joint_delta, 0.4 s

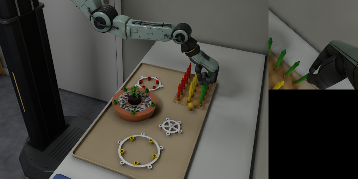R joints -10 40 54 1 -57 -2, 818 152 147, 0 0 -100, 98 20 0, 0, tips 20 44 148, 22 67 150, 8 52 89, -14 48 80. Torso joints 746. Base. Camera 1055 -924 907, -39 70 -60, 87 49 0

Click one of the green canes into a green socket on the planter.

R500500504500496500500t500508498i501492498m500499493r500500494 B500500500
